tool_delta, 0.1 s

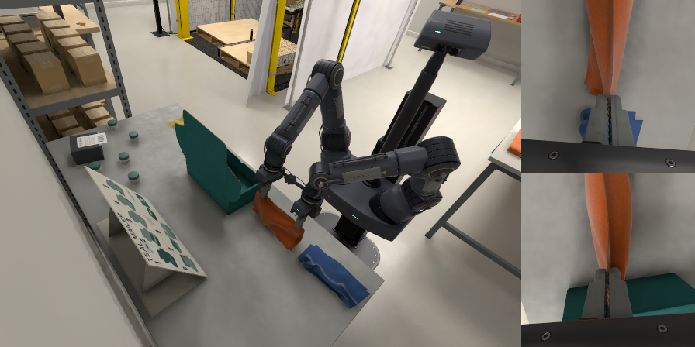R 93 788 712, -11 99 -10, -73 -16 -66, 2. L 215 788 577, -11 99 -11, 73 16 66, 2. Base. Camera 885, 7 69 72, 99 -10 0

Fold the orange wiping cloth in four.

R499480509491500500498 L499520508508500500498 B500500500
